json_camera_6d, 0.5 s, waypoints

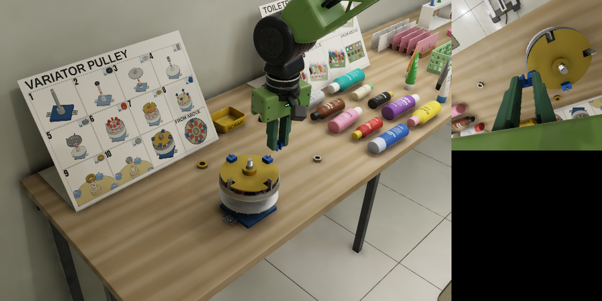R 107 -7 954, 0 81 58, -85 31 -43, 18. Base. Camera 1495, 0 -82 -58
{"arm": {"position": [0.107, -0.007, 0.954], "rotation": [0.526, 0.494, -0.692, -0.850, 0.307, -0.428], "gripper": 0.018}, "base": [0.000, 0.000, 0.000]}

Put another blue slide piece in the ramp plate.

{"arm": {"position": [0.087, 0.042, 0.913], "rotation": [0.676, 0.425, -0.602, -0.737, 0.390, -0.553], "gripper": 0.009}, "base": [0.000, 0.000, 0.000]}
